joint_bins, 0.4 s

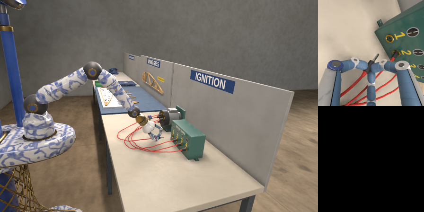R joints 7 51 2 92 -1 -5 58, 733 -58 55, 67 -4 -74, 32 -88 34, 10, tips 0 -17 133, 7 4 129, -12 8 133. Torso joints 585. Base. Camera 308 -1091 625, 35 89 -30, 93 -35 7

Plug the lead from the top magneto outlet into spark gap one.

135 147 140 92 121 146 122 0 128 128 128 129 128 129 128 128 128 128 128 128 128
